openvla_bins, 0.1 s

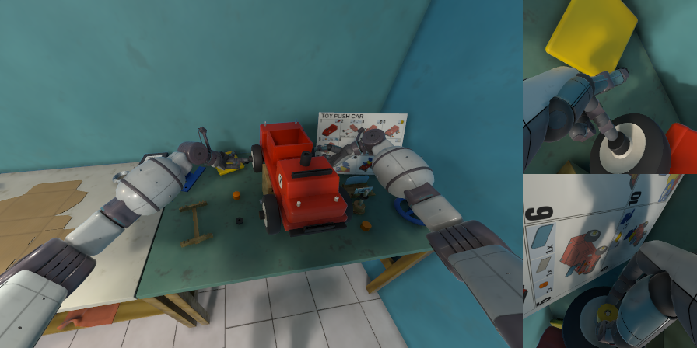R 262 -99 859, -97 -17 19, -1 75 66, 13, tips 22 34 153, 24 78 154, 9 56 79. L -75 -66 814, 95 -4 32, 29 -34 -90, 0, tips 81 -108 104, 25 -66 155, 8 -54 93. Base. Head -9 41. Camera 1413, 0 -75 -66

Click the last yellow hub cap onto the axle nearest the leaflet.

126 129 127 128 128 128 0 128 128 128 128 128 128 128 128 128 130 128 129 128 128 128 0 126 129 127 129 131 128 128 128 128 128 128 128 128 128
